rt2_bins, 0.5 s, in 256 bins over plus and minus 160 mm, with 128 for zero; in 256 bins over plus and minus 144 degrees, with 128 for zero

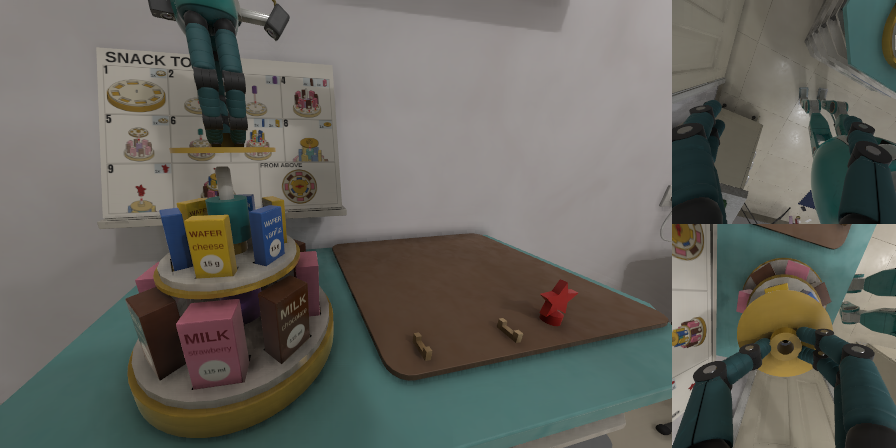R 485 -106 284, -1 -1 -100, -99 11 1, 25, tips 0 -21 145, 12 21 146, -12 20 146. L 312 326 322, 0 0 -100, 0 -100 0, 126, tips 0 75 145, 12 -74 147, -12 -74 147. Base. Head -35 18. Camera 184 -53 264, 78 -54 -31, -57 -82 0

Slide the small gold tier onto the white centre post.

0 129 135 126 128 128 128 235 128 128 128 128 128 128 128 128 128 128 128 128 128 128 128 0 128 128 128 128 128 128 128 128 128 128 128 128 128 128
